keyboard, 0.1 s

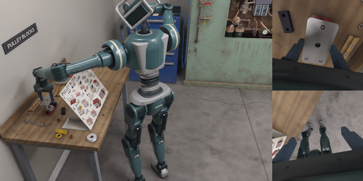R -80 692 1802, 0 100 0, 82 0 58, 110. L -637 950 1340, 0 100 0, -100 0 8, 64. Base. Camera 1042, -2 56 83, 100 4 0

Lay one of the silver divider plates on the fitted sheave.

L> f5 x9
